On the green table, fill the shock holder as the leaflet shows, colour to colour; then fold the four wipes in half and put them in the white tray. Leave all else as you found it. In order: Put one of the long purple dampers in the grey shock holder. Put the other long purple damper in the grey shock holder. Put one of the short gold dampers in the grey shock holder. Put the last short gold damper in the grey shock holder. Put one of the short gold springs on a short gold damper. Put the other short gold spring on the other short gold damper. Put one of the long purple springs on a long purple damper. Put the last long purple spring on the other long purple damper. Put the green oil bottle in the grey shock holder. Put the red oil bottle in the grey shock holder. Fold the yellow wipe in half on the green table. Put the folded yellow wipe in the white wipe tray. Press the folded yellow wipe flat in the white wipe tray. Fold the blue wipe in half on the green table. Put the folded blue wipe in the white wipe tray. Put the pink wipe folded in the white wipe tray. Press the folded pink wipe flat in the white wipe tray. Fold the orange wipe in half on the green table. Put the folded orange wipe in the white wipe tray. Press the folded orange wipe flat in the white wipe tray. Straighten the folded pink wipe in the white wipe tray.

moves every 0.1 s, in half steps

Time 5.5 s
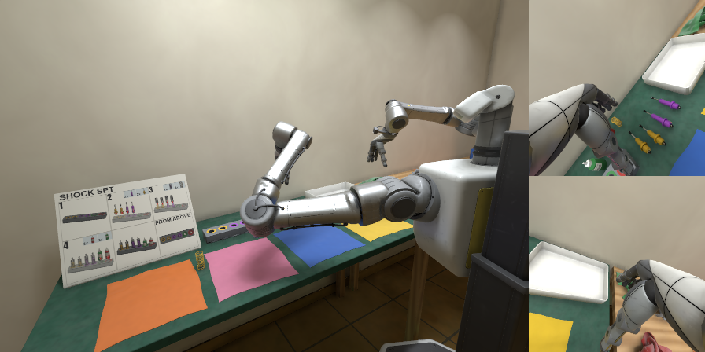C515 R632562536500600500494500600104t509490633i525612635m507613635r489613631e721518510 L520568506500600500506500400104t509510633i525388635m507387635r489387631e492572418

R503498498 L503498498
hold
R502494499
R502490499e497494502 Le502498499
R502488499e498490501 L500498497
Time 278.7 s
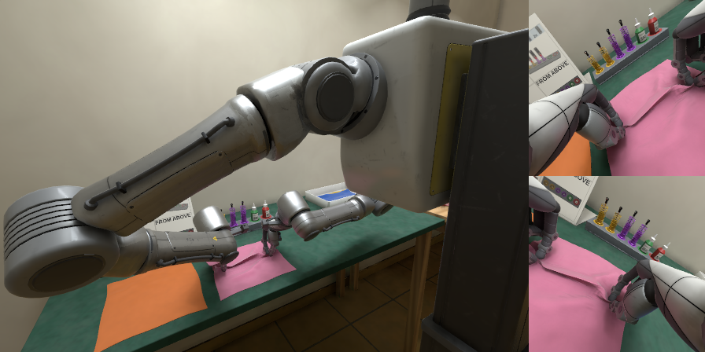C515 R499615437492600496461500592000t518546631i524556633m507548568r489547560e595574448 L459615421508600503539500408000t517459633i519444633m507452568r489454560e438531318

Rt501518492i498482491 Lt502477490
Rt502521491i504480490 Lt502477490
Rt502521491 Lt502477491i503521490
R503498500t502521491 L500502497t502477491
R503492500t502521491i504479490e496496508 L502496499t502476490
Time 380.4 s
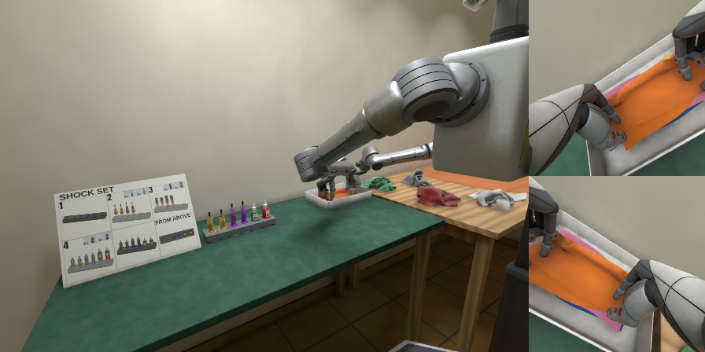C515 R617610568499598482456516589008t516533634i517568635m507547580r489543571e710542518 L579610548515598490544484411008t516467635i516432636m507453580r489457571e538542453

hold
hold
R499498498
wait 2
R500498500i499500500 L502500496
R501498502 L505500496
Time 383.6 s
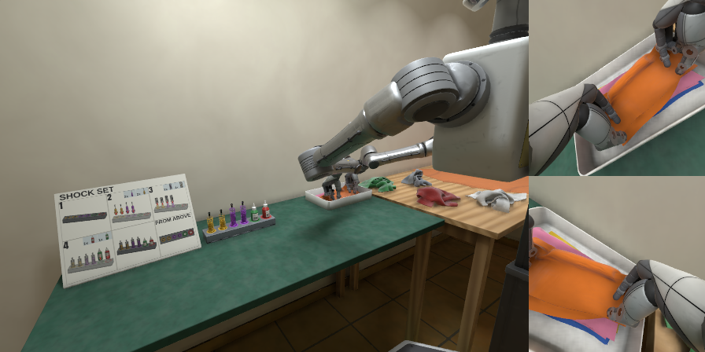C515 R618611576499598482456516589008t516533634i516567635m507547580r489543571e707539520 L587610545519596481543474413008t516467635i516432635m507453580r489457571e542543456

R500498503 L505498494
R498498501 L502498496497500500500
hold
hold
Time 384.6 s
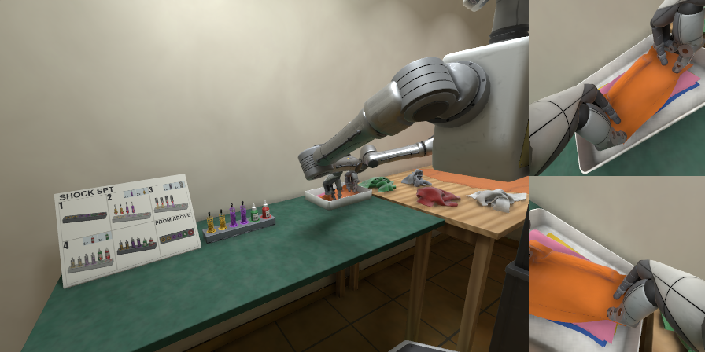C515 R618609577499598482456516589009t516533634i516569636m507547580r489543571e707539521 L587608545520596479543472414008t516467635i516432636m507453580r489457571e542541456

R499480498 L499476498i500500499
R500476497 L499474498
R500474497 L496474501503500500500
R499476496 L494476502504500502500
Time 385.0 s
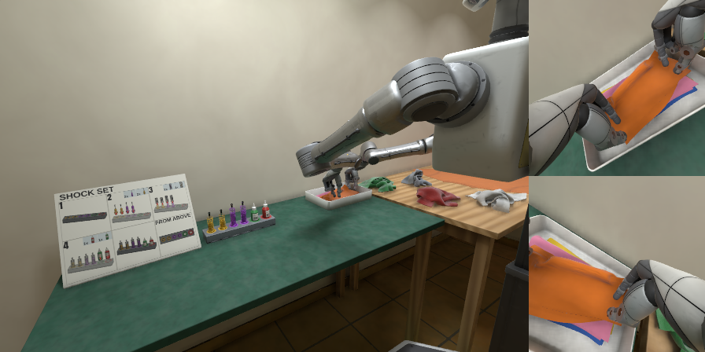C515 R618605577499598482456516589008t516533634i516568636m507547580r489543571e708537522 L587603545519596480543473414007t516467635i517433635m507452580r489457571e540539457

R500478493503500500500 L491478504504500502500
R500478490 L488478507507500502500
R499480488503500500500 L486480508508500504500
R499480488504500502500 L485482506508500504500
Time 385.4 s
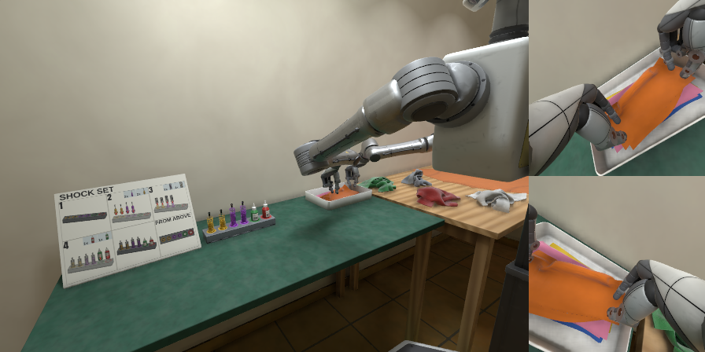C515 R618601576498599484456514589008t516533634i516568636m507547580r489543571e710536522 L584599548517597484543478413008t516467635i517433635m507452580r489457571e539538457

R499484486504500502500 L485486506511500505500
R500484483504500502500 L484488509511500505500
R499484486 L483490507511500505500
R499486486504500502500 L483490507509500506500
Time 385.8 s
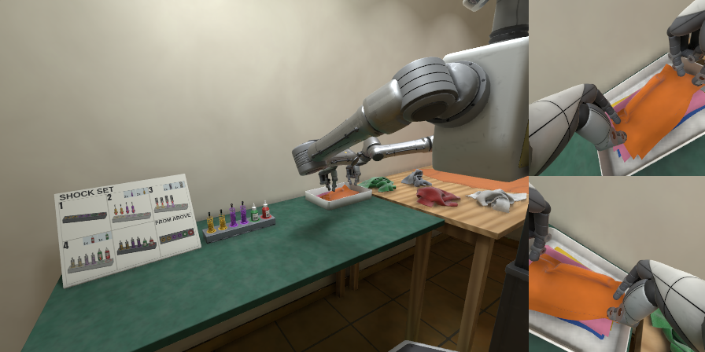C515 R618598573497599487456511589008t516533634i516568636m507547580r489543571e713536521 L581597550514599492544486411008t516467635i517433635m507452580r489457571e537537456

R499488488 L486494505508500504500
R500492490 L491494504507500502500
R500494493 L494496502
hold
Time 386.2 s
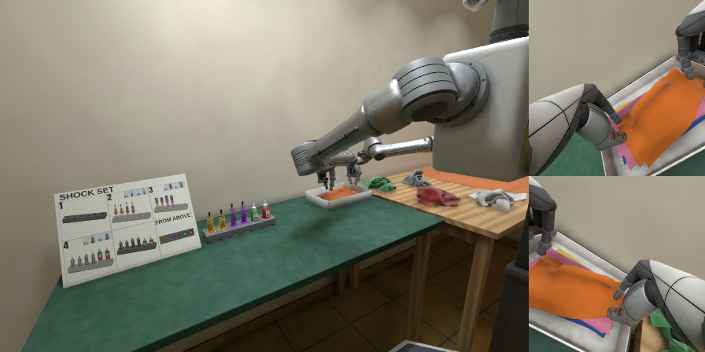C515 R618596571496599488456509589008t516533634i516568636m507547580r489543571e714536521 L579596552512599496544491411008t516467635i517433635m507452580r489457571e536538455

hold
hold
R500500500 L504498492499500498500
R500502503 L509500489496500498500
R499506506497500500500 L512502489493500498500e506494508
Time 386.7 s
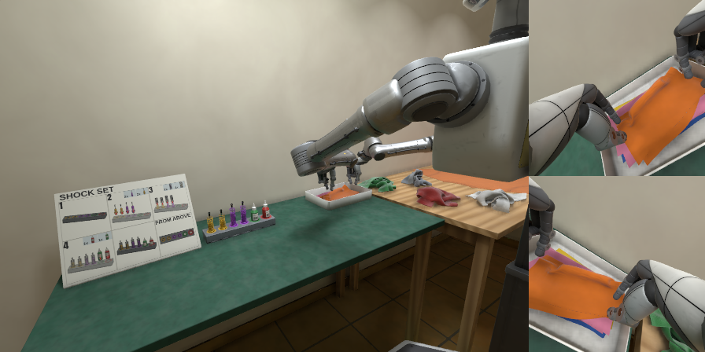C515 R618596572496599488456509589008t516533634i516568636m507547580r489543571e714536521 L579596551512599494544490411008t516467635i517433635m507452580r489457571e536538455

R499506508496500498500 L515504489492500496500e507492510
R500508510496500498500 L515504487492500496500
R498508511496500498500 L517504485492500496500
R499510508496500498500 L517508485492500496500
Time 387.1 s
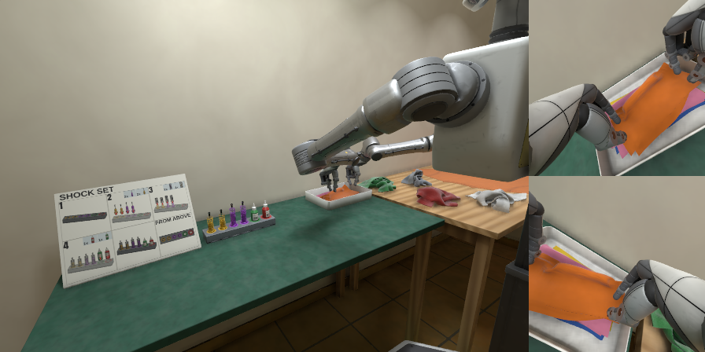C515 R618599574498599484456513589008t516533634i516568636m507547580r489543571e711535522 L583598548515598488544483412008t516467635i517433635m507452580r489457571e537537456

R498510507 L514510485493500498500
R498514504499498498500e484498505 L512512486495500496500
R500516503499500498500 L513514488495500496500
R501516502 L509518491495500496500
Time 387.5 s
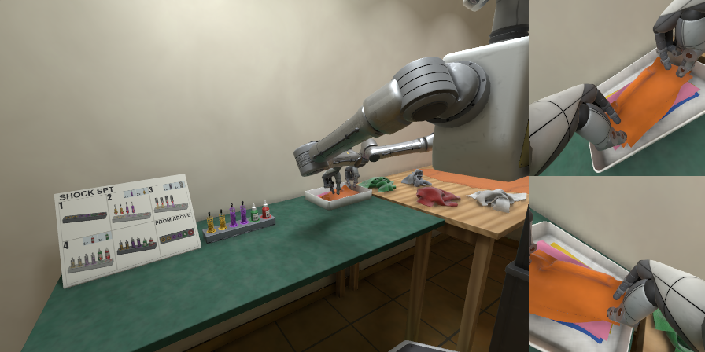C515 R618602576499598482456515589008t516533634i516568636m507547580r489543571e709535522 L586601546518597484543478413008t516467635i517433635m507452580r489457571e539539456

R500520500500500500500 L505522494
R499520498 L502522496
R499516496 L499520496
R499514496 L498520497
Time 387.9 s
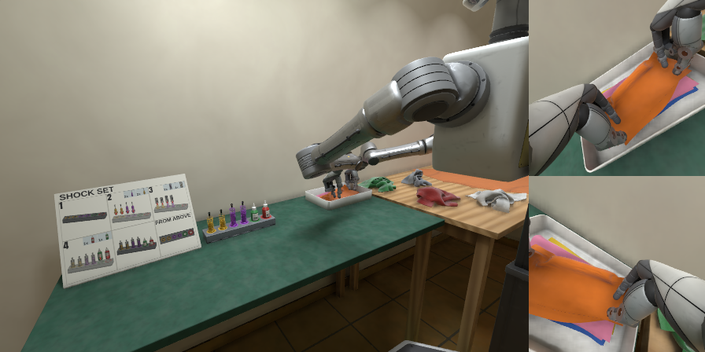C515 R618607576499598482456516588008t516533634i516568636m507547580r489543571e708538521 L587606545519597482543476413008t516467635i517433635m507452580r489457571e541541456

R500514497 L499518498
R499512498 L500516497500500500500
R499508498 L500514497
R500506497 L499510496
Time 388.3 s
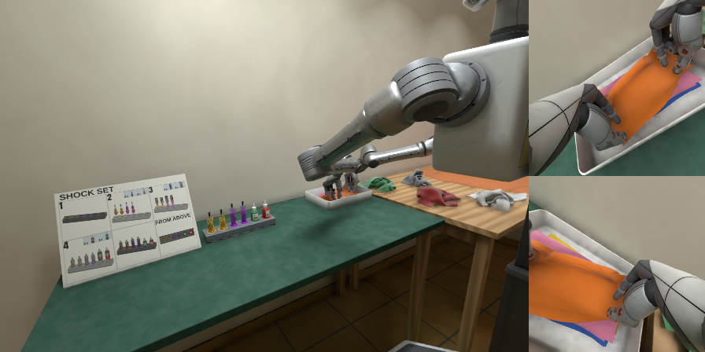C515 R618610576499598482456515589008t516533634i516568636m507547580r489543571e707539520 L587610545519597482543476413008t516467635i517433635m507452580r489457571e542543455

L499506496
R499500496
L499500498
hold
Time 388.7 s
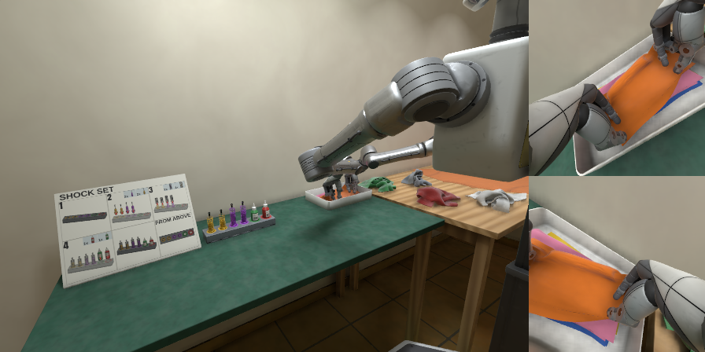C515 R618611576499598482456515589008t516533634i516568636m507547580r489543571e707540520 L587611545518597482543476413007t516467635i517434635m507452580r489457571e542543455

R499498498 Li500498501
hold
R499498496 L496498498
R500498493i500499500 L494498499
R499498491 L492500499501500502500
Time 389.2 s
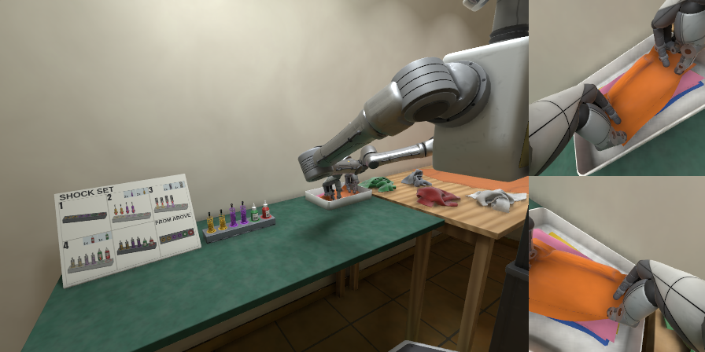C515 R618611576499598482456515589008t516533634i516568636m507547580r489543571e707540520 L586611545518597482543476413007t516467635i517434635m507453580r489457571e542543455

R499498491 L492500499i499497500
R499498491 L492500499503500500500
R501498492 L490500500
R501498492 L490500500i499496501
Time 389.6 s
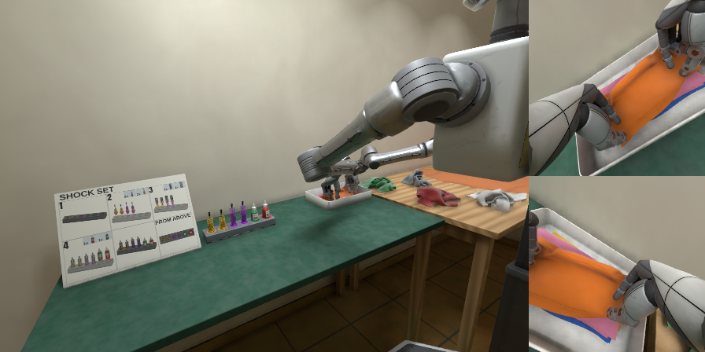C515 R618611574499598482456515589008t516533634i516567636m507547580r489543571e708540520 L585611546518597484543477413007t516467635i517434635m507453580r489457571e541543455

R499498491i500500499 L490498500501500502500
R499498491 L490498500i498495501
R499498491 L492500499503500500500
R499498491i500501501 L492500499i499495501
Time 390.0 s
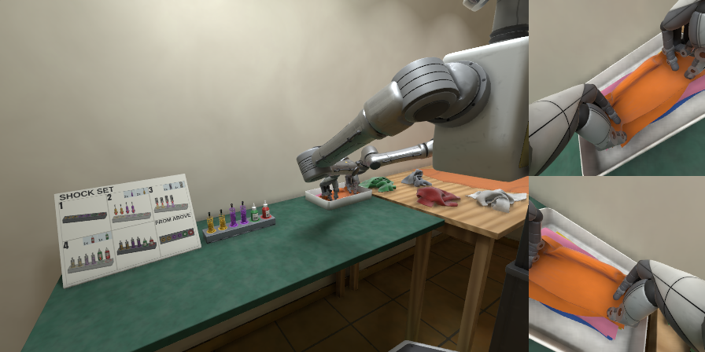C515 R618611573499598482456515589008t516533634i517567635m507547580r489543571e708541519 L583611546517597485543479412007t516467635i517433635m507452580r489457571e541543454

R497496492i500501501 L492500499
R498496494
L496500498
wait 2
R500498500 L502498496
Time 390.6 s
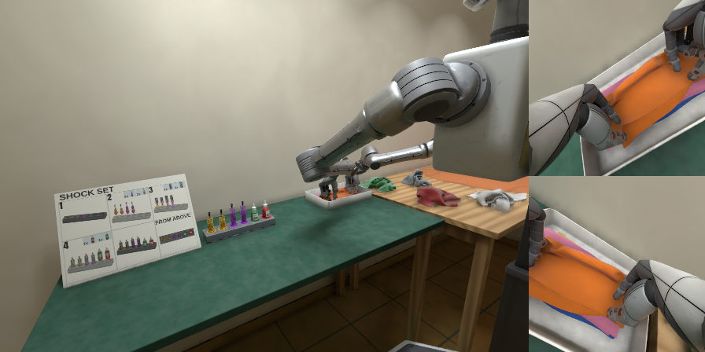C515 R617611572499598482456515589008t516533634i517568636m507547580r489543571e709541519 L582611547517597485543479412008t516467635i517433635m507452580r489457571e540543454

R501498502 L505498496
R501498504 L508498497i499495501
R501498504 L509498496i499496501e506494508
R501498504 L509500496
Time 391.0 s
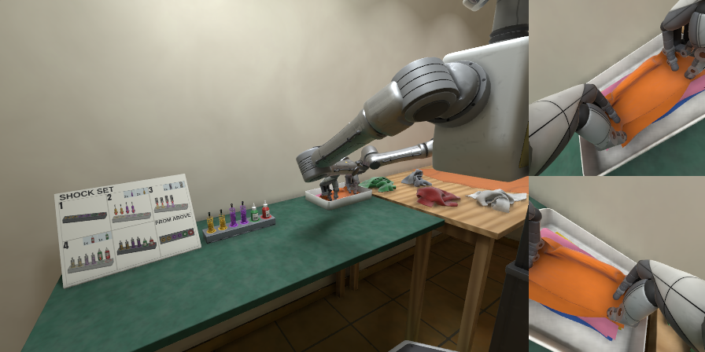C515 R618611573499598482456515589008t516533634i517568636m507547580r489543571e708540519 L583611546517597485543479412009t516467635i516430636m507452580r489457571e540543454

R501498504 L509500496497500500500i499499501
R501498504 L509500496496500498500i499500500
R501498504 L512500496
R501498504 L512502496496500498500i500502499
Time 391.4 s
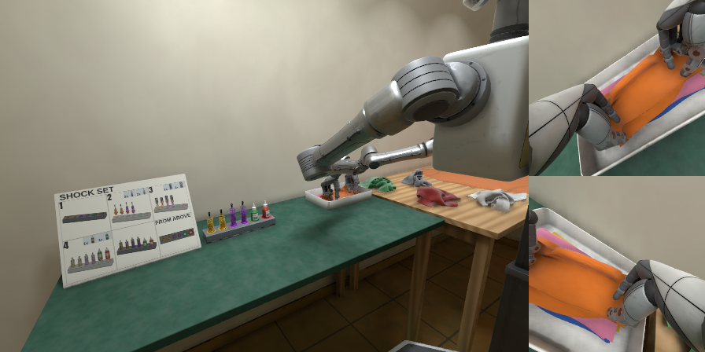C515 R618611575499598482456515588008t516533634i517568636m507547580r489543571e708540520 L585610546518597484543478413009t516467635i516429636m507453580r489457571e541542455

R501498504 L511502495
R501498504 L509500496496500498500i500502499
R500498503 L509500496
R498498501i499500500 L505500496498500497500i500502500
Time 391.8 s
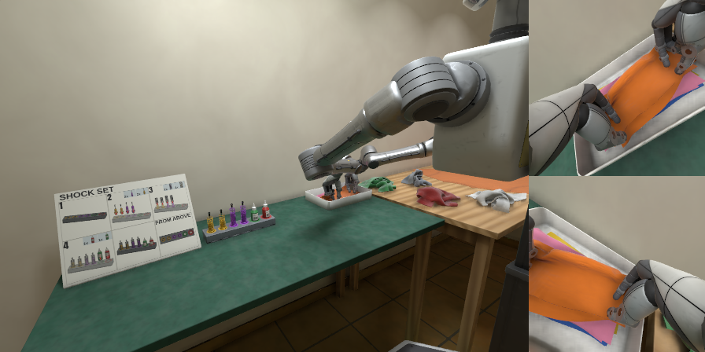C515 R618611576499598482456515589008t516533634i517567636m507547580r489543571e707540520 L587611546518597481543475413008t516467635i516432635m507453580r489457571e543542456

L500500497499500498500
hold
hold
R499494498 L500494497
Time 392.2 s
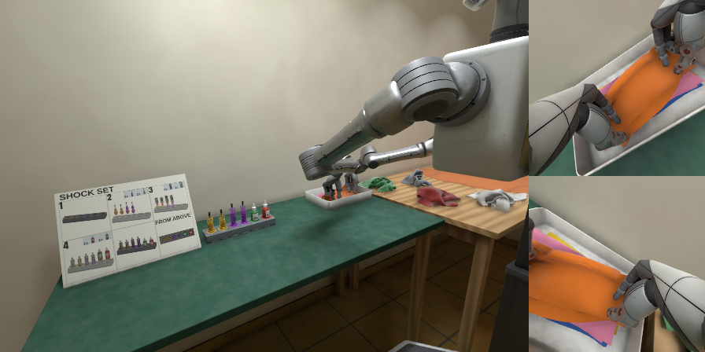C515 R618611577499598482456515589008t516533634i516567636m507547580r489543571e707540520 L587610546519596481543474413008t516467635i516433636m507453580r489457571e543542456

R499490498i499501500 L500488497
R500488500 L500484497i500500499
R500484497i500501500 L498480497
R500480497 L498474497
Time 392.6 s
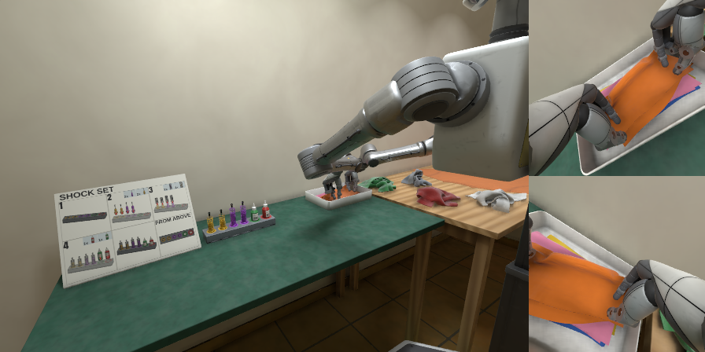C515 R618608577499598482456515588008t516533634i516568636m507547580r489543571e708539520 L587607546519596481543474414007t516467635i517433635m507452580r489457571e542541456

R499478498 L497472500i500499501
R499478498 L495474504503500500500i500499501
R498478497 L492476506504500502500
R498478494 L489478505505500504500
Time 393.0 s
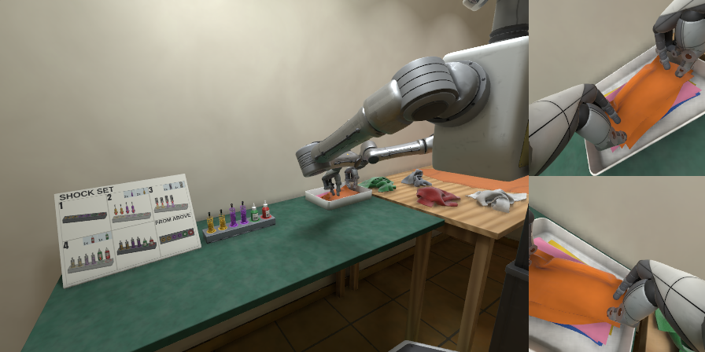C515 R618604577499598482456515589008t516533634i517568636m507547580r489543571e708537521 L586602547518597483543477413008t516467635i517432636m507453580r489457571e540539457

R500480493503500500500e502490506 L486482508507500502500
R499482491504500502500 L484484509507500502500
R497484490504500502500 L481486509508500504500
R499486488 L483488510508500504500
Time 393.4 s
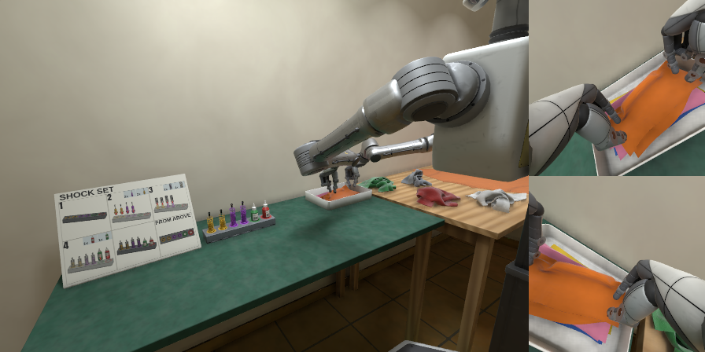C515 R618600575498599485456512589008t516533634i517568636m507547580r489543571e710536522 L582599550515598488544482412008t516467635i517432636m507453580r489457571e539538457

R499486488504500502500 L484490509508500504500e494492502
R497486490 L483490510509500506500
R497488490504500502500 L484492509508500504500
R499488491 L486494508507500502500
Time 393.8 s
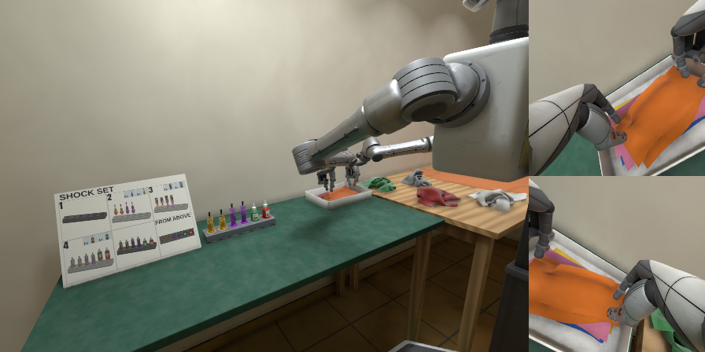C515 R617598574496599488456509589008t516533634i517568636m507547580r489543571e712536521 L579598553512599494544489411008t516467635i517432636m507453580r489457571e537537456

R499492491503500500500 L486496505507500502500
hold
hold
R500498497
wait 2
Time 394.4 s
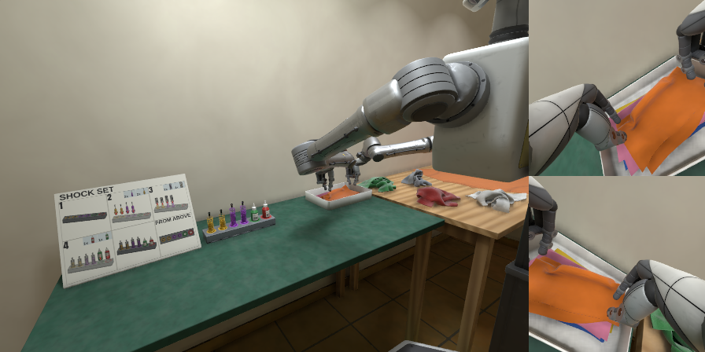C515 R617598573496599488456509589008t516533634i517568636m507547580r489543571e713536521 L578597554511599496544491411008t516467635i517432636m507453580r489457571e536537456

R498502501501500502500 L498500497
R499506506504500502500 L496504498
R498506507504500502500 L495508496499500498500
R498508507504500502500 L495508496
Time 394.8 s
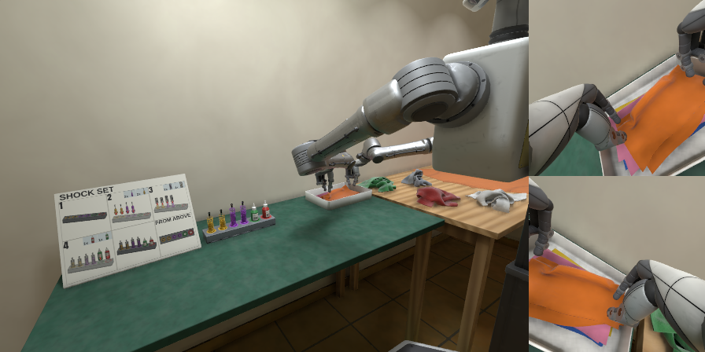C515 R617599575494599491456506589008t516533634i517568636m507547580r489543571e713537521 L577599554512599495544490411008t516467635i517432636m507453580r489457571e537538456

R498508507504500502500 L495506496
R498508507506500501500 L498506497
R496506508504500502500 L498508497
R496506508504500502500 L498508497499500498500
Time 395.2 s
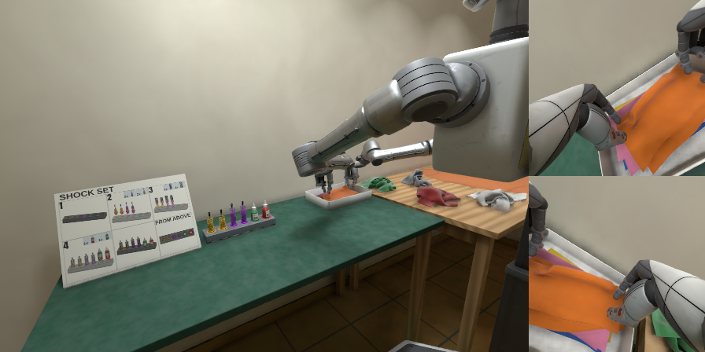C515 R616601577493600493456503590008t516533634i517568636m507547580r489543571e712539520 L576601553512599495544490411008t516467635i517432636m507453580r489457571e537538455

R497506510 L498508497
R497506510 L498508497
R494504509501500502500 L498508497
R494504509 L500506497
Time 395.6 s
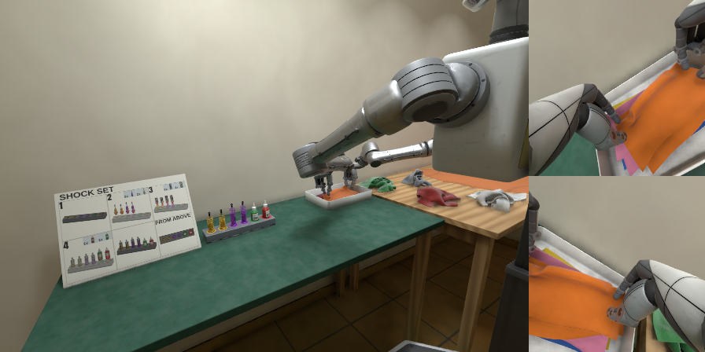C515 R615603580493600494456502590008t516533634i517568636m507547580r489543571e710540520 L576603553513599495544489411008t516467635i517432636m507453580r489457571e537539455

R494504509 L500506497
R494504509 L500508497
R494506509 L500508497
R494506509 L500508497
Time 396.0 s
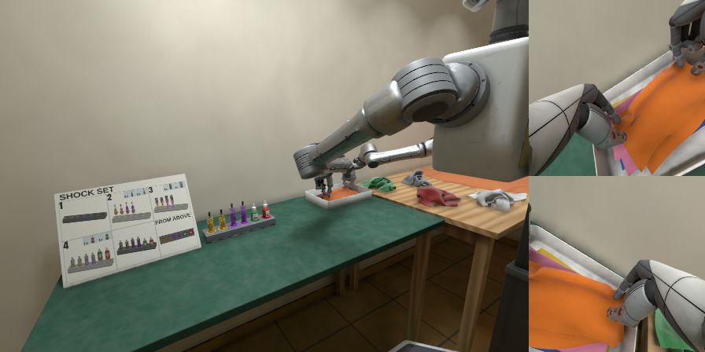C515 R614605583493600494456502590008t516533634i517568636m507547580r489543571e707540520 L576605553513599495544489411008t516467635i517432636m507453580r489457571e538540455

R494504509 L499508496
R494504509 L499508496
R494504509 L500506497
R494504509 L500506497
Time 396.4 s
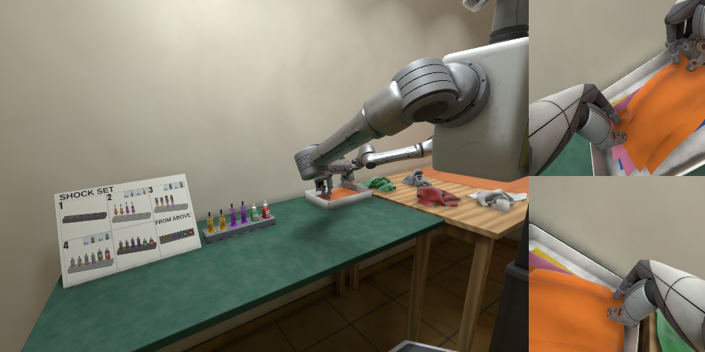C515 R613606585493600494456502590008t516533634i517568636m507547580r489543571e705540520 L576607553513599495544489411008t516467635i517432636m507453580r489457571e539541454

R494504509 L500508497
R495506506 L500508497
R495508504 L500508497
R497510502 L498508497
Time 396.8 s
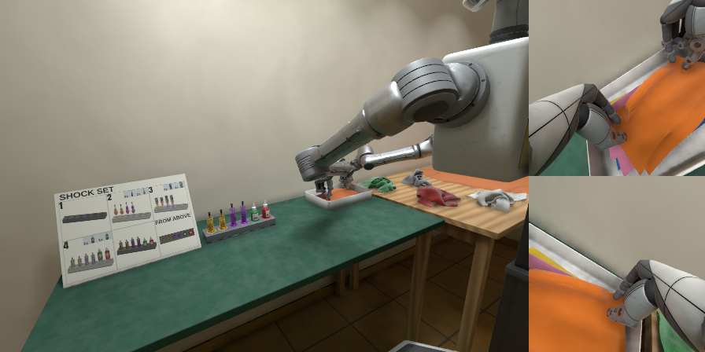C515 R612608587493600494456502590008t516533634i517568636m507547580r489543571e702541520 L576609553513599495544489411008t516467635i517432636m507453580r489457571e540542454

R500508503 L498506497
R500506500 L499502498
L500500497
hold
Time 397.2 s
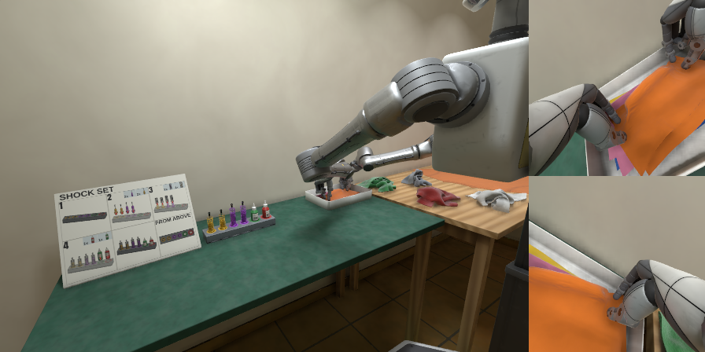C515 R612610588493600494456502590008t516533634i517568636m507547580r489543571e701542520 L576610553513599495544489411008t516467635i517432636m507453580r489457571e540543454

hold
hold
R499498498499500498500
R498500497495500496500 L499498498
R498502497493500498500e480486510 L499500498498500501500
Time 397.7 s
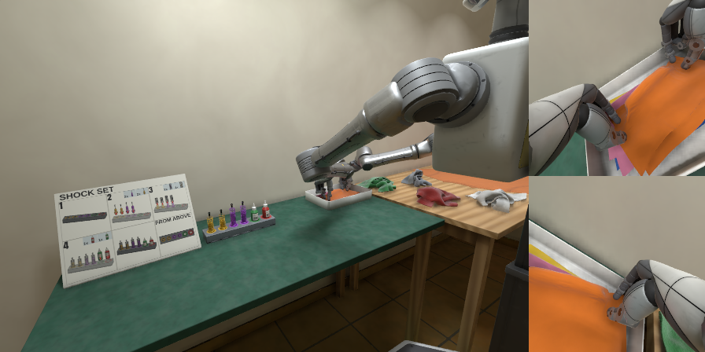C515 R612610588494599492456505589008t516533634i517568636m507547580r489543571e700541520 L576611553513599494544489411008t516467635i517432636m507453580r489457571e540543454

R498502497493500498500
R499500498495500496500 L500498497499500498500
R499500498495500496500
R500502497495500496500i500499500 L498500497
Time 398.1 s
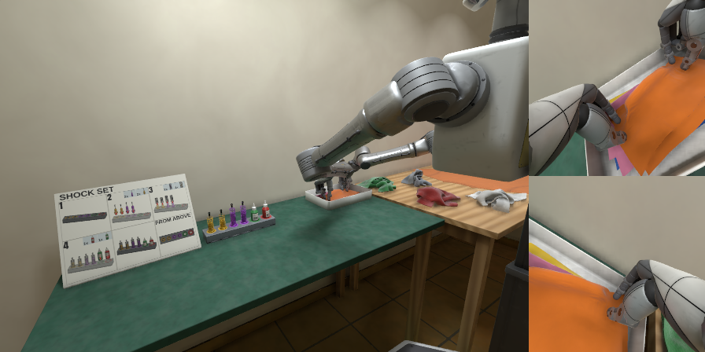C515 R612611588496599488456509589008t516533634i517568636m507547580r489543571e698539522 L576611553513599493544488411008t516467635i517432636m507453580r489457571e540543454

R500502497495500496500
R499498498496500498500
hold
R500498497
Ri500501500 Li499500499
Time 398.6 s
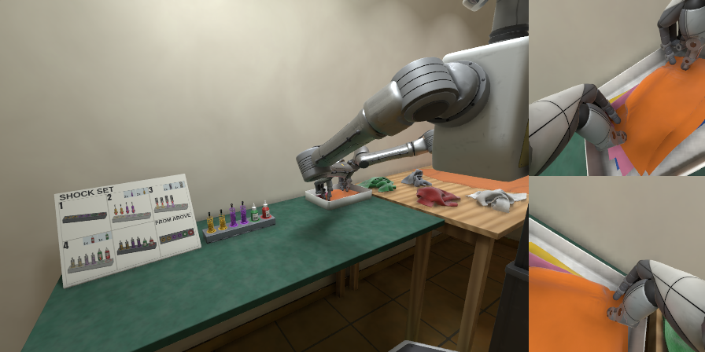C515 R612611588497599485456512589008t516533634i517567636m507547580r489543571e696538522 L576611553513599494544488411008t516467635i517433635m507453580r489457571e540543454

L500498497
R500492497 L500496497
R500488497 L500492497
R500482497 L499488498
R500478497 L499486498i500500501
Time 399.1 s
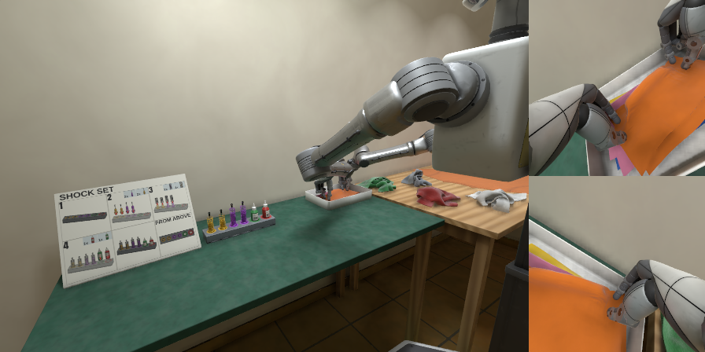C515 R612610588497599485456512589008t516533634i517568636m507547580r489543571e697537523 L576610553513599493544488411008t516467635i517433635m507452580r489457571e540542454

R500474497 L500484497e497486510
R498474497 L500482497
R498474494 L500480497
R503474490 L500478497
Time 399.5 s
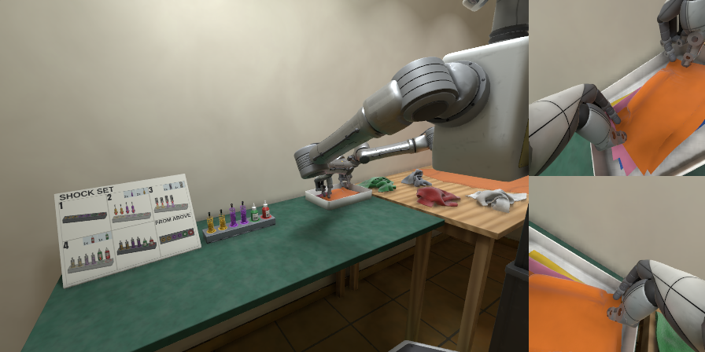C515 R612605587497599485456512589008t516533634i517568636m507547580r489543571e699535524 L576606553513599493544488411008t516467635i517433636m507453580r489457571e538540455

R504474485 L500478497
R504478482 L499478498
R505484479503500500500 L499480498
R505486476 L499484498
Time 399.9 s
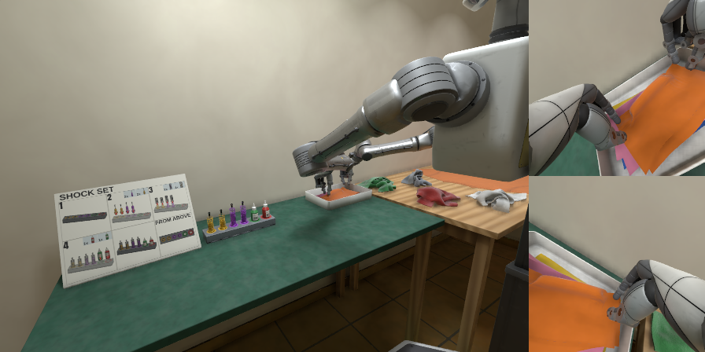C515 R613600584497599486456511589008t516533634i517568636m507547580r489543571e703534524 L576602553513599494544488411008t516467635i517433636m507453580r489457571e537538455

R504488475 L499486498501500502500
R504488475 L497486500
R506488474501500502500 L496486498503500500500
R507490475 L499486498
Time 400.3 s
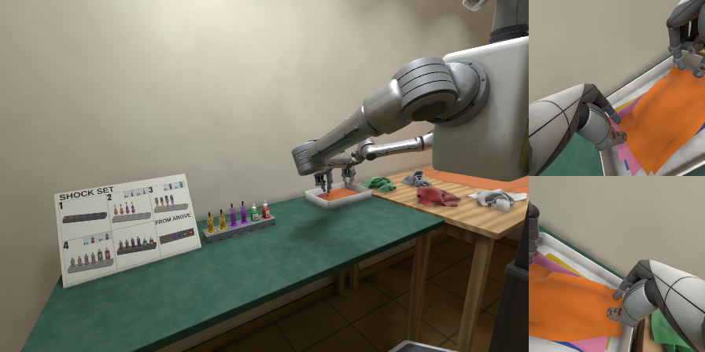C515 R614598579496599487456510589008t516533634i517568636m507547580r489543571e707535523 L576599554512599495544490411008t516467635i517433636m507453580r489457571e536537455

R506494474 L499488498
R505494476501500502500 L499488498501500502500
R503496480 L499490498
R503496483502500499500e503496500 L499492498503500500500
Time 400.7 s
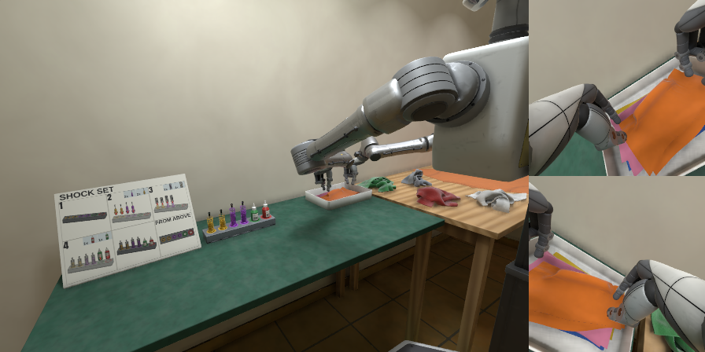C515 R615597575495599488456509589008t516533634i517568636m507547580r489543571e710536522 L576597554512599495544491411008t516467635i517433636m507453580r489457571e536537455

R502498489 L499494498
hold
hold
hold
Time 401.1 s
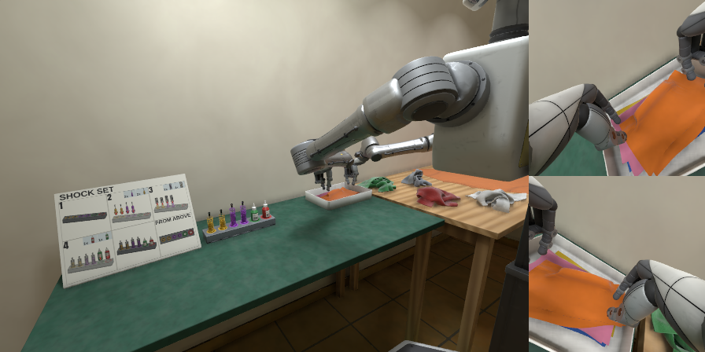C515 R615597574496599489456509589008t516533634i517568636m507547580r489543571e711535522 L575597554512599496544492411008t516467635i517433636m507453580r489457571e536537455

R494496495t500498500i500502500 L494496492i500499500
R489496491t499495500i499505500 L488492487t499504500i499496500
R486494488500498503500t499494500i499507500 L483490483t499507500i500492500
R482494486t499495500 L479488481497502500500t499510500i500490500
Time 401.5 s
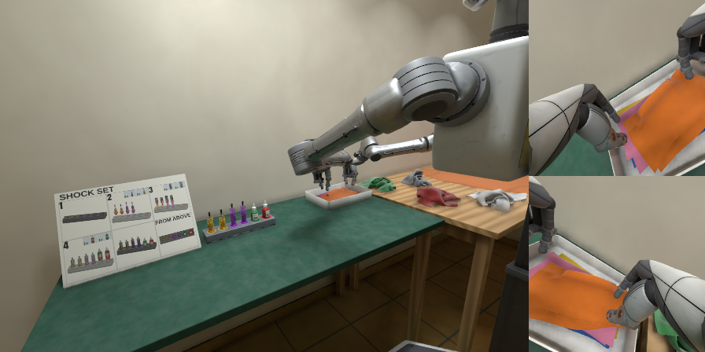C515 R613597572495599488455508589015t515528634i516573636m507547580r489543571e710535522 L573596552512599496544491411015t515471635i516428636m507453580r489457571e533536453

R481496484500498503500i500503500 L475486476t498511500i500489500
R477496482 L473484473t498511499i499489499
R473496480501498504500 L470484470t498511499i499489499e466488478
R469496478501496504500 L467480465i500492500
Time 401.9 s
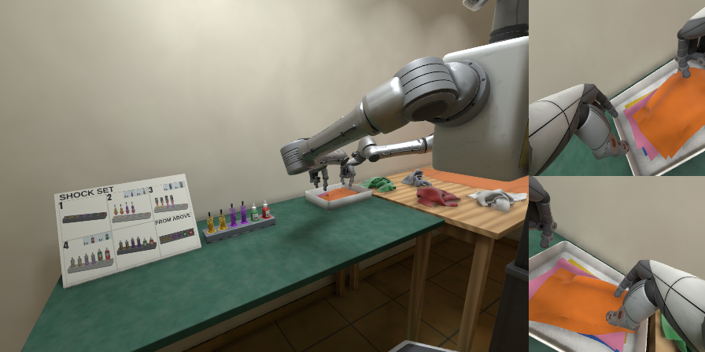C515 R607596569493599488454507588018t515527634i516575636m507547580r489543571e707537521 L566592546512599495544491410035t513484634i516414635m507453580r489457571e526535449

R468496476501494504500 L464482462499502498500
R470496475501494504500 L464484462
R470498475501494504500 L466486460
R470498475501494504500 L467488458
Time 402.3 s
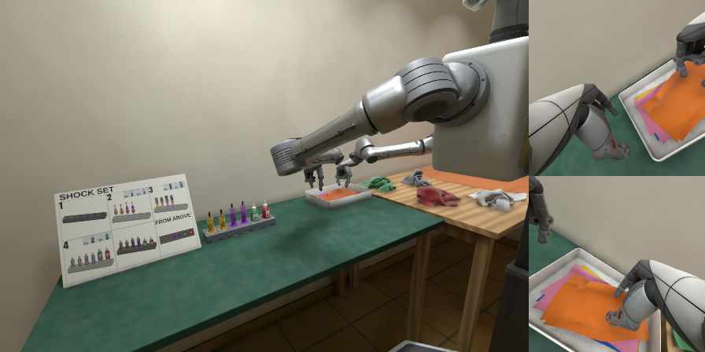C515 R600596564490599488449505586018t515527634i516575636m507547580r489543571e704539521 L559589538512599495543490410039t512487634i516411636m507453580r489457571e518533441

R470498475499494506500 L467492458
R470500475499492506500e481502501 L468494459
R470500475499490506500 L469494458
R470500475500486507500 L470494455e471486464
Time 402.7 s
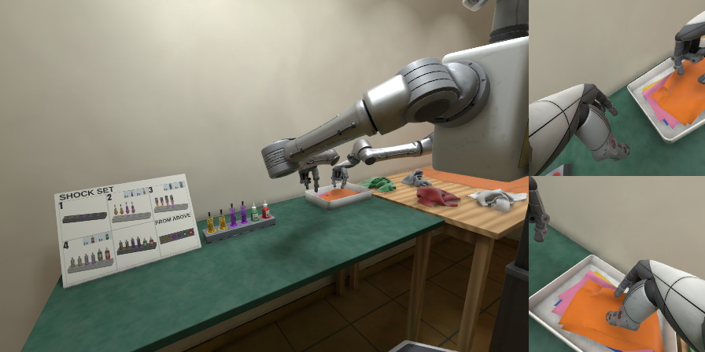C515 R593596559487598487443504582018t515527634i516575636m507547580r489543571e701540521 L551588529512599495543490410039t512487634i516411636m507453580r489457571e511532432

R470502475499484508500 L471496454
R470504475499484508500 L473496453
R470506475499484508500 L473498453
R472506476499484508500 L475498452
